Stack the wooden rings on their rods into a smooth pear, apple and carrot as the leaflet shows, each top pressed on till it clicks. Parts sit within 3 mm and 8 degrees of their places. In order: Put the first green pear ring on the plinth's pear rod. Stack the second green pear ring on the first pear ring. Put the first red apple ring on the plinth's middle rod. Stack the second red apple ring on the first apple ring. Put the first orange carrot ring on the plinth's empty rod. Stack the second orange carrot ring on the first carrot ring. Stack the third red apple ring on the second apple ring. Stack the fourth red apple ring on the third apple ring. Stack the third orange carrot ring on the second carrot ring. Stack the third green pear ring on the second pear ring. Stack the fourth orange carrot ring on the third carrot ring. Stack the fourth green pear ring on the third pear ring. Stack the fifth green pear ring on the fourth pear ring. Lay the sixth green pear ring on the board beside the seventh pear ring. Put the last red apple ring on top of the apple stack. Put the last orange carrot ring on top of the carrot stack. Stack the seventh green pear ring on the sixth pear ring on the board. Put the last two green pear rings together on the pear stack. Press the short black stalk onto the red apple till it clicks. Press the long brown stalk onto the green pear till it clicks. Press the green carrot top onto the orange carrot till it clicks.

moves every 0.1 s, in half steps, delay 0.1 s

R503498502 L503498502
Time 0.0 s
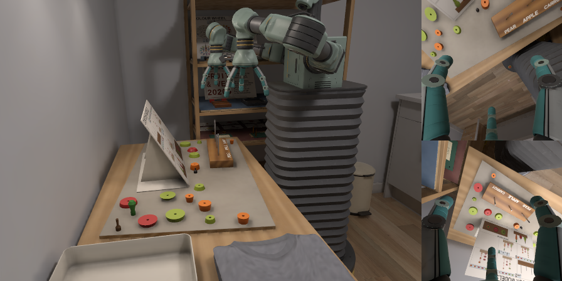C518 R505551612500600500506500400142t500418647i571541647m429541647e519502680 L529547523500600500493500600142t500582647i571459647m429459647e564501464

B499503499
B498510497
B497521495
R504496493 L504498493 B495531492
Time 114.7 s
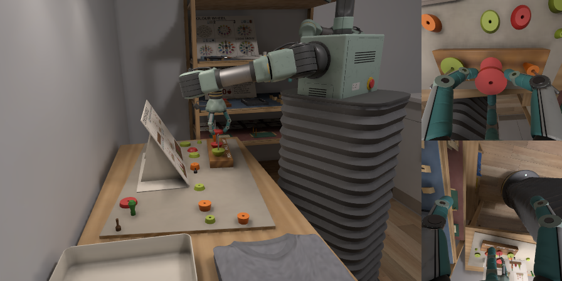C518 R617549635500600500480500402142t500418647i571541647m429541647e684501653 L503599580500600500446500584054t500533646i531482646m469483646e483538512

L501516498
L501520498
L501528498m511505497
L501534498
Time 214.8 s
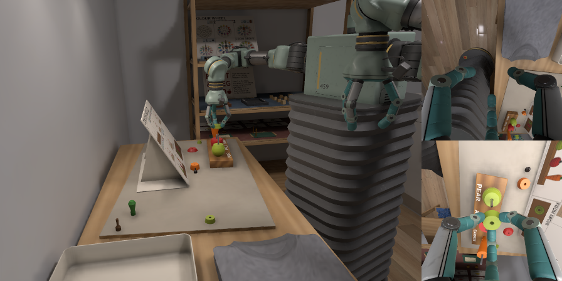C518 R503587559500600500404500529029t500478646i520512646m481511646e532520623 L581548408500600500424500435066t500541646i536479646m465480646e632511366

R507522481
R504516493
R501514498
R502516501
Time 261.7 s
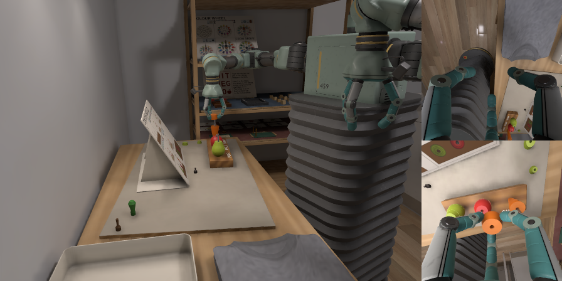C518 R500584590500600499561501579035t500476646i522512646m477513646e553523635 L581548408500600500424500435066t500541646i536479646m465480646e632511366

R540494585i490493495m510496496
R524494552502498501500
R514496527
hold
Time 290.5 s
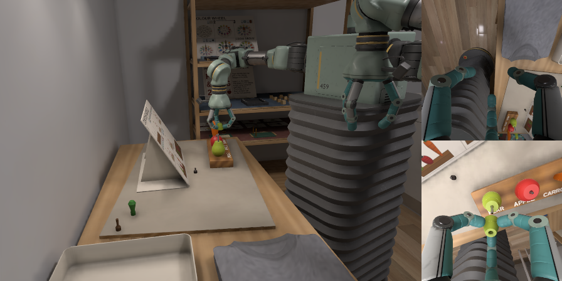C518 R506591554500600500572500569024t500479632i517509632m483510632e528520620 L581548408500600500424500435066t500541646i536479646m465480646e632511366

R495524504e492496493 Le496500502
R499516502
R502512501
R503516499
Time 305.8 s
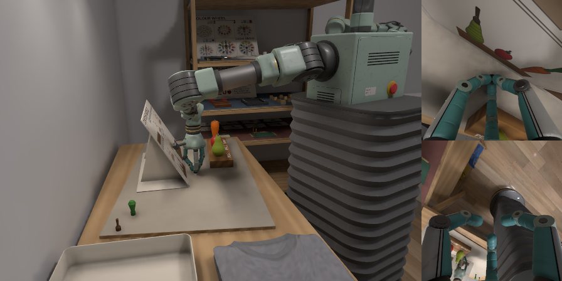C518 R639548604500600500530500405035t500474632i522513632m478513633e708499609 L479624529500600500405500530004t500510647i508496647m491495648e480535465

hold
hold
hold
L503498499m504503497
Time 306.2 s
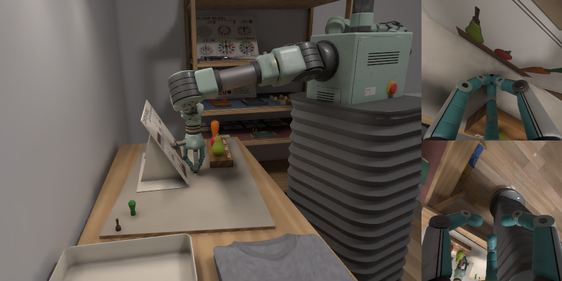C518 R639548604500600500530500405035t500474632i522513632m478513633e708499609 L479624529500600500404500530002t500508647i507496647m491495647e480535465

L503494499
L503488499
L501480498
L501468498
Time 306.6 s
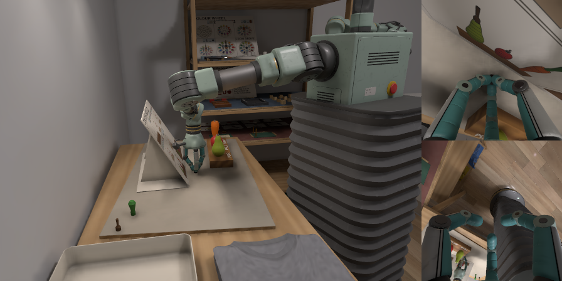C518 R639548604500600500531500405035t500474632i522513632m478513633e708499609 L480624529500600500405500530002t500508647i507496647m491495647e480535465

L501458498
L503444499
L503430499500502500500
L506410509500506500500
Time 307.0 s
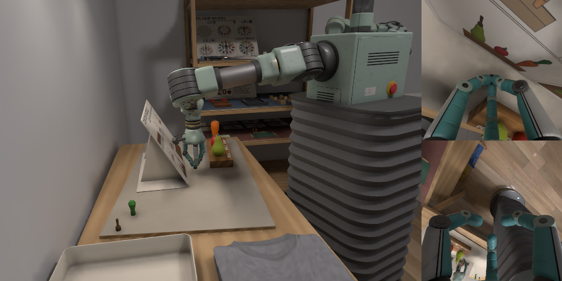C518 R639548604500600500531500405035t500474632i522513632m478513633e708499609 L479618529500600500405500530002t500508647i507496647m491495647e480533463

L512396519500512500500
L523396542500516500500
L533408565500518500500
L543430587500518500500
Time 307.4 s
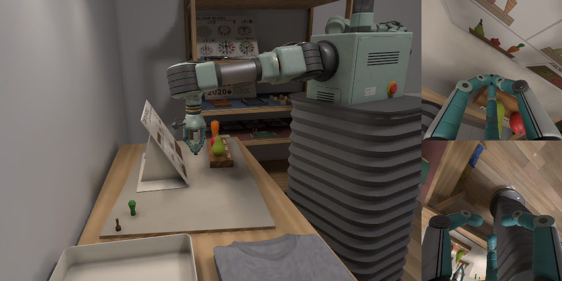C518 R639548604500600500530500405035t500474632i522513632m478513633e708499609 L481603532500600501406500535002t500508647i507496647m491495647e480528462

L549452600497518501500
L554472608499518502500
L556484611500520500500
L558492612500520500500
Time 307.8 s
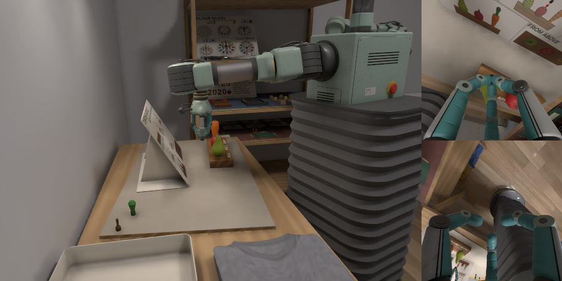C518 R639548604500600500530500405035t500474632i522513632m478513633e708499609 L488593547500600500410500544002t500508647i507496647m491495647e478529478

L559494611500518500500
L559496611500518500500e520500625
L556496609502518501500t500495497i495505497m505502498e527498622
L549498597502516501500
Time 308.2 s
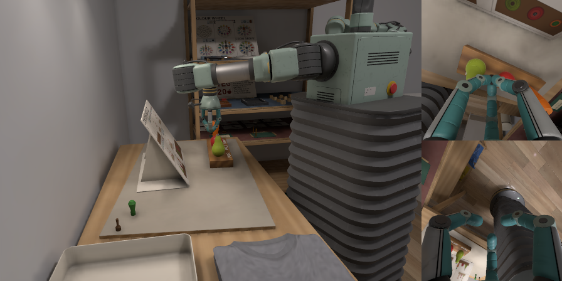C518 R639548604500600500530500405035t500474632i522513632m478513633e708499609 L497593566500600500416500554002t500508647i507496647m491495647e480530498

L539496578502512501500
L525496548502508501500
hold
hold
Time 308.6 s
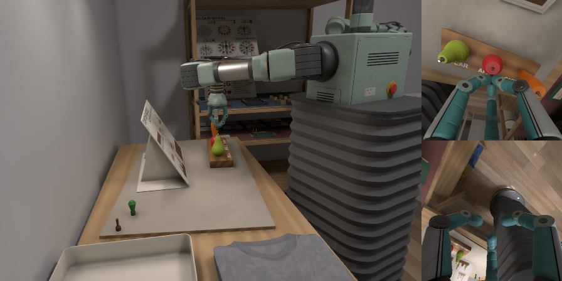C518 R639548604500600500531500405035t500474632i522513632m478513633e708499609 L504593580499600500420500560002t500508647i507496647m491495647e484530513

hold
hold
hold
hold
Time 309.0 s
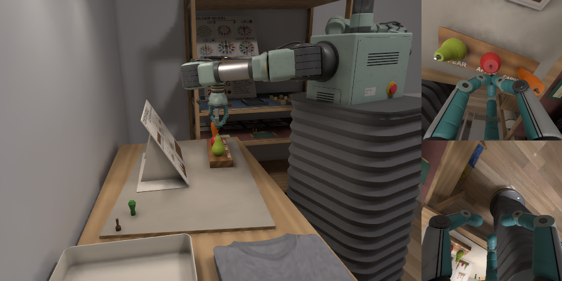C518 R639548604500600500530500405035t500474632i522513632m478513633e708499609 L505593581499600500421499561002t500508647i507496647m491495647e484530513

hold
L499498497
hold
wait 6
L494514491
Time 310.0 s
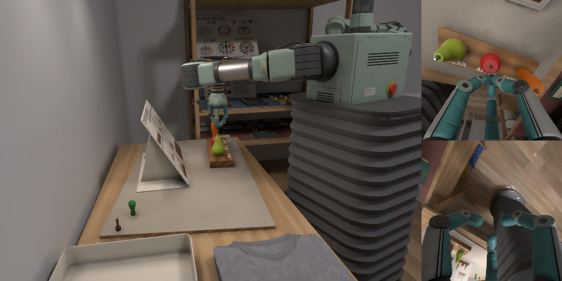C518 R639548604500600500530500405035t500474632i522513632m478513633e708499609 L504593581499600500421499561002t500508647i507496647m491495647e484530513

L486526484
L486530484
L490522489
L498518496
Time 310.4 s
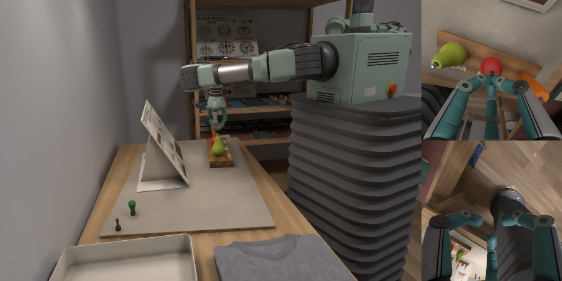C518 R639548604500600500531500405035t500474632i522513632m478513633e708499609 L503597580499600500421499561002t500508647i507496647m491495647e484532512

L501514498
L501512498
L501510498
L501508498
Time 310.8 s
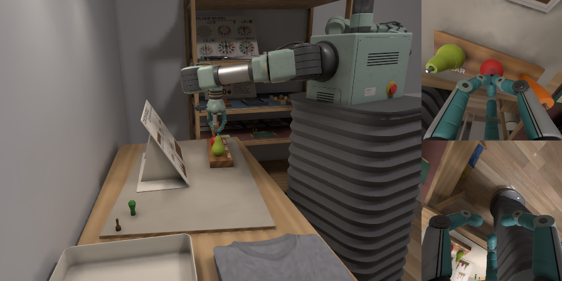C518 R639548604500600500530500405035t500474632i522513632m478513633e708499609 L502599579499600500421499561002t500508647i507496647m491495647e484533511

L501506498
hold
hold
L502500497
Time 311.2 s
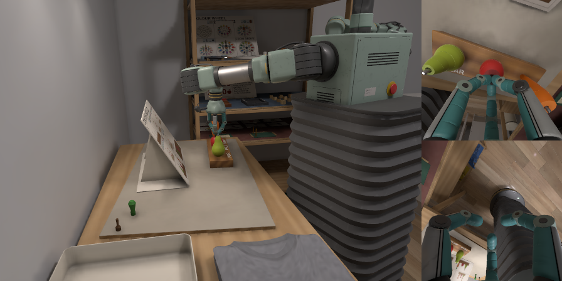C518 R639548604500600500530500405035t500474632i522513632m478513633e708499609 L502601580499600500421499561002t500508647i507496647m491495647e484534511

hold
hold
Li495503498m504504498
L499502497t500491495i489506494m510507494
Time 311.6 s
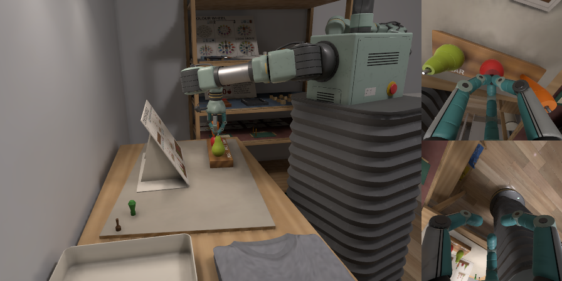C518 R639548604500600500530500405035t500474632i522513632m478513633e708499609 L502601579499600500421499561001t500508647i507496647m491495647e484534511

L499506497t500485491i482511488m518511488
L499512497t500480487i476514481m524514481
L501516498i476515481
L499516497m525514481
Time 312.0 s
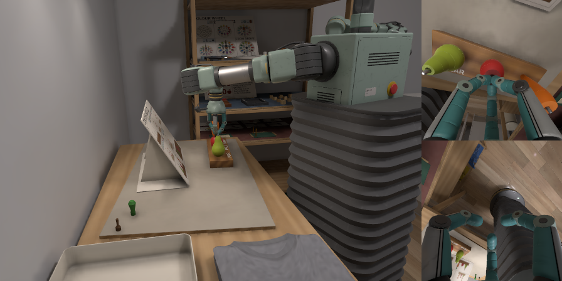C518 R639548604500600500531500405035t500474632i522513632m478513633e708499609 L502601579499600501421499561000t500507646i507496647m491495647e484534511

Lt500482489
L499516497498500499500i476514482
Li475514481
L499516497
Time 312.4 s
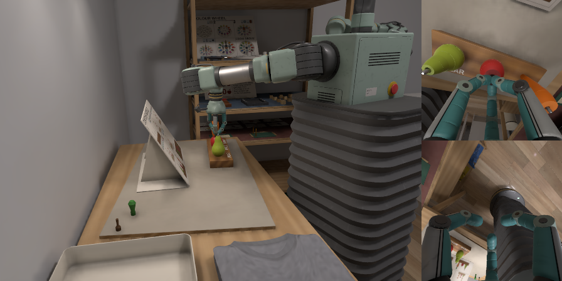C518 R639548604500600500531500405035t500474632i522513632m478513633e708499609 L502601579500600501421499561000t500507646i507496647m491496647e484535511

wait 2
L499510497
L499506497
L499500497
L499494497
hold
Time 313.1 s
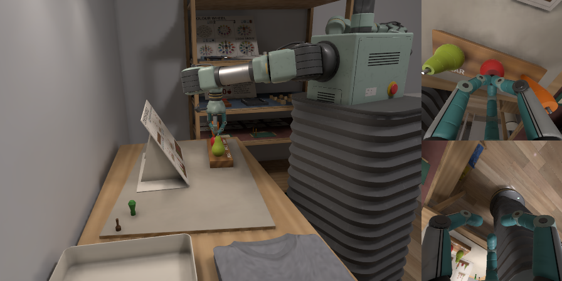C518 R639548604500600500530500405035t500474632i522513632m478513633e708499609 L502601579500600500421500561000t500507646i506496647m491495647e484534512

hold
hold
L501488498
L501484498
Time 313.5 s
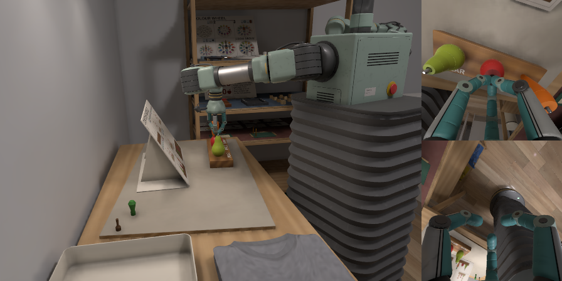C518 R639548604500600500530500405035t500474632i522513632m478513633e708499609 L502601579500600500421500561000t500506646i506496647m491495647e484534512

L501488498
L501502498
L501508498
L501510498
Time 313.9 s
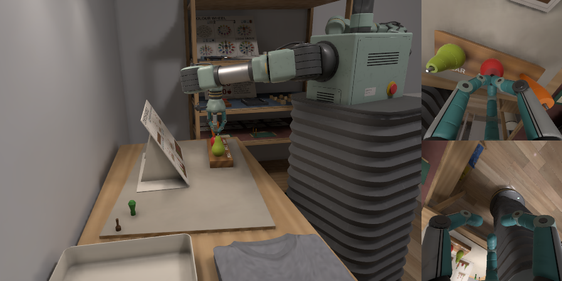C518 R639548604500600500530500405035t500474632i522513632m478513633e708499609 L502599579500600500421500561000t500506646i506496647m491495647e484533511

hold
hold
hold
L499506497
L499512497
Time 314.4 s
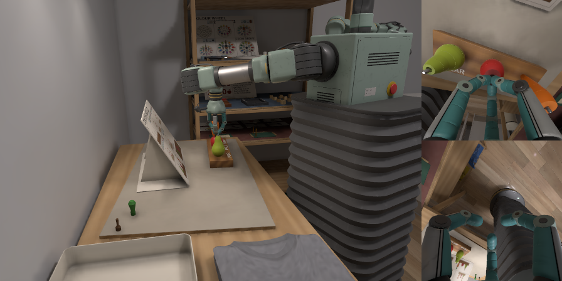C518 R639548604500600500530500405035t500474632i522513632m478513633e708499609 L502601579500600500421500561000t500506646i506496647m491495647e484534512

L499518497
L499522497
L499524497
hold
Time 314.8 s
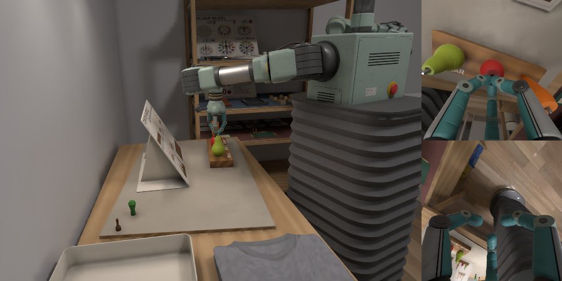C518 R639548604500600500531500405035t500474632i522513632m478513633e708499609 L502601579500600501420500561000t500506646i506496647m491495647e484535511

hold
L499516497
L499508497
L499500497
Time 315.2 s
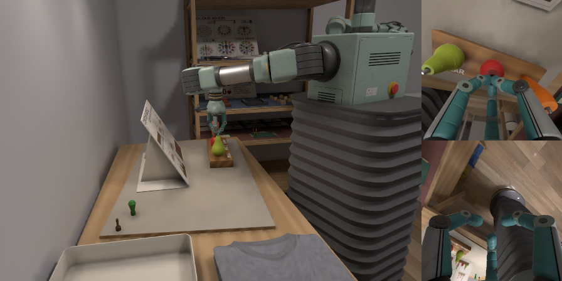C518 R639548604500600500531500405035t500474632i522513632m478513633e708499609 L502601580500600500420500561000t500506646i506496647m491495647e484535512

L500494496
hold
hold
hold
